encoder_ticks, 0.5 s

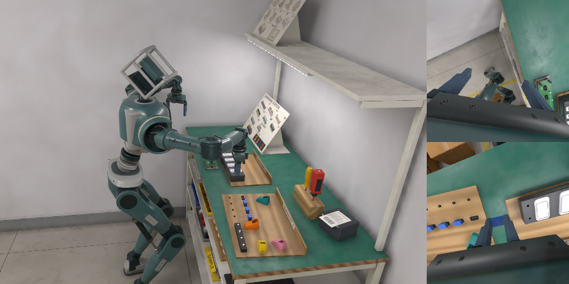R joints 108 62 -112 110 -85 82 59, 427 -295 108, 0 -1 -100, 23 97 0, 25. L joints 144 96 -125 127 -83 108 -101, 299 398 183, 1 0 -100, 72 -70 1, 110. Torso joints 341. Base. Camera -267 -1709 997, 33 84 -42, 94 -35 5
3274,2755,776,3302,1085,2977,2724,25,3690,3143,624,3491,1106,3274,902,110,341,0,0,2048

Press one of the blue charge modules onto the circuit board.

3248,2513,811,3298,1117,2937,2940,0,3691,3143,625,3491,1108,3275,902,110,340,0,0,2048
